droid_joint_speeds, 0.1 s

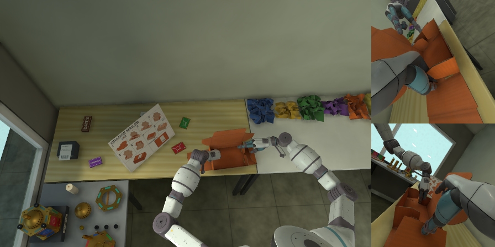R joints 58 43 -48 81 132 -53 -83, 731 -117 921, 12 64 -76, 16 75 65, 79, tips 22 -10 153, 21 125 154, 9 54 93. L joints 64 38 -58 88 74 -52 -57, 761 111 825, 33 4 -94, -9 100 1, 0, tips 18 -47 152, 25 -63 155, 9 -56 78. Torso joints 514. Base. Camera 130 401 2578, 47 -8 -88, -20 -98 -1

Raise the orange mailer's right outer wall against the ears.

[-0.08, 0.09, 0.14, -0.09, 0.29, -0.18, -0.27, 0.36, -0.001, 0.020, 0.007, 0.000, -0.010, 0.000, 0.000, 0.000, 0.000, 0.03, 0.01, 0.01, 0.04, -0.02, -0.02, 0.04, 1.00, 0.000, 0.000, 0.000, 0.000, 0.000, 0.000, 0.000, 0.000, 0.000, -0.011, 0.000, 0.000, 0.00]
